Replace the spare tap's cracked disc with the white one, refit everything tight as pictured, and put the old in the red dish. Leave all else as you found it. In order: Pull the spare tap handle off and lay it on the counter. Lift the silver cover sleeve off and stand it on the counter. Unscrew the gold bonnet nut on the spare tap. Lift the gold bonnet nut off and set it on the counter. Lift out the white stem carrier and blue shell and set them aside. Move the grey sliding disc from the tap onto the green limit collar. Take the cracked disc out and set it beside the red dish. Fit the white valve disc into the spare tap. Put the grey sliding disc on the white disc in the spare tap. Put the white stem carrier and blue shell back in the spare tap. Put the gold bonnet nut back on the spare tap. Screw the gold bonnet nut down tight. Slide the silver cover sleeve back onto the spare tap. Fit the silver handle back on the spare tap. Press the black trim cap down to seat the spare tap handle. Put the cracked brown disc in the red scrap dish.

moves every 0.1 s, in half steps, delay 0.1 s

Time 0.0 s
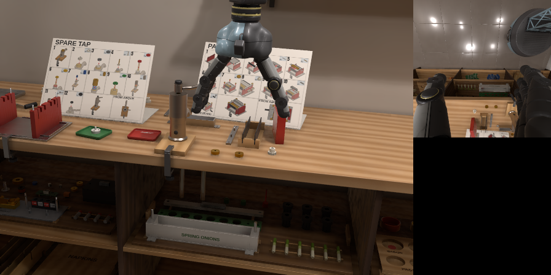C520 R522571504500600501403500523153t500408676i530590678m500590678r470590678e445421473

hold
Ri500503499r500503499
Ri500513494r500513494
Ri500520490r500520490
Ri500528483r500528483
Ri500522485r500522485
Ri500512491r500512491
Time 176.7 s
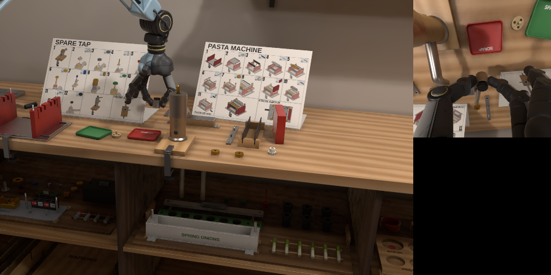C520 R461617663500600509408496540020t500477675i530596675m500520677r470599674e406482583

R537418435510568497500i500499501r500496502
R535420435509566495500
R537420435507566493500
R535422435507566493500
R537422437505566490500e435460483
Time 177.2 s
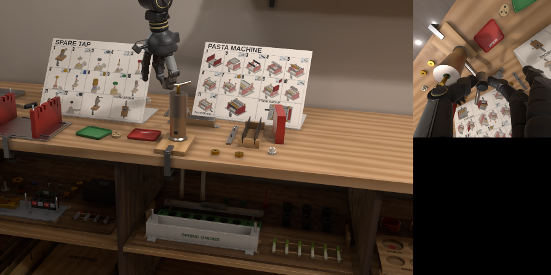C520 R471595646512598515449493586020t500477675i530595676m500520677r470594677e394465570

R534426441503564490500
R529442453503558490500
R524464460501552490500
R517498474499548490500
R507526489499544492500
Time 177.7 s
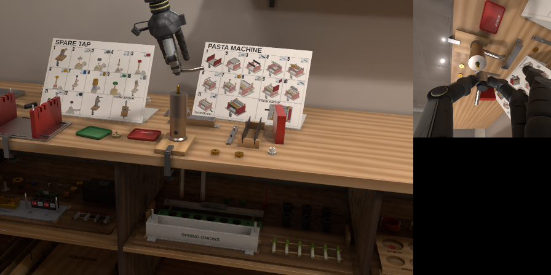C520 R480581632527596509501491600020t500477675i530594676m500520677r470594677e380457567

R500538498499528494500
R500532500
R500516498
R498506500498500500500
hold
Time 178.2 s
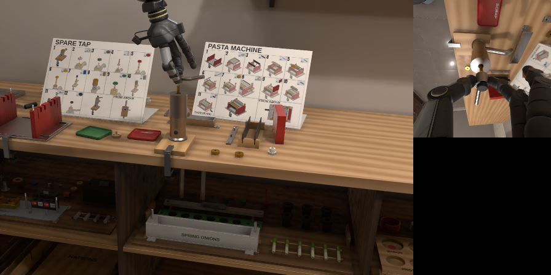C520 R480587631531595503518491598020t500477675i530594676m500520677r470594677e377460574

hold
hold
hold
R500502500500492498500
R498502500498486496500
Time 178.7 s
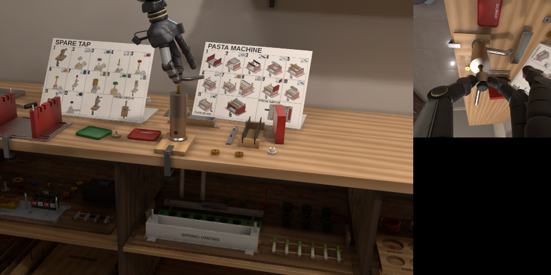C520 R480587631531595503517492598020t500477675i530594676m500520677r470594677e377461575

R498502500499482494500
R496504502499482494500
R498508500
R500510500
R502510500
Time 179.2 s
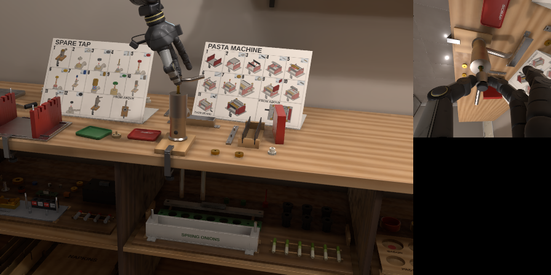C520 R480589631534594506505492600020t500477675i530594676m500520677r470594677e377459573

R500510500
R500510500
R498510500
R500510500
R500510500
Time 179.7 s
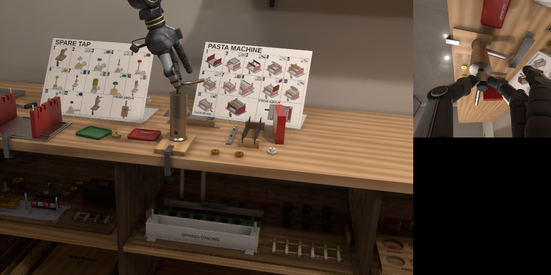C520 R480592631534594506505492600020t500477675i530594676m500520677r470594677e377460574

R500510500
R500510500
R500510500
R500510500
hold
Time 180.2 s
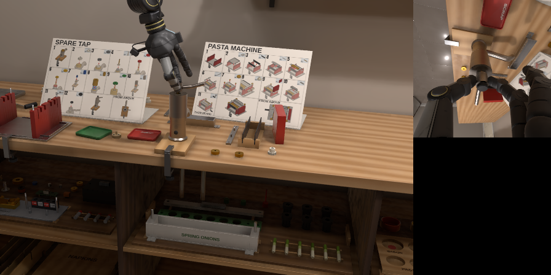C520 R480595631534594506505492600020t500477675i530594676m500520677r470594677e378462575

R500500500
R498500500
hold
hold
hold
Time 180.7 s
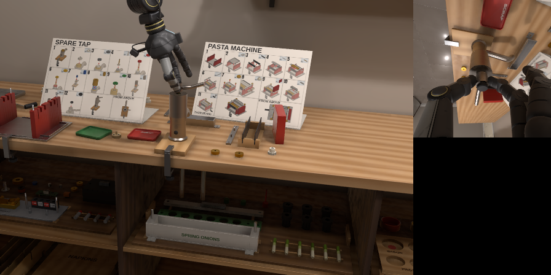C520 R480595631534594506505492600020t500477675i530594676m500520677r470594677e378462575

hold
R500500500500496500500t500527488m500458477
Rt500512496m500481493
Rt500499500m500499500
R500500500500502500500m500501500
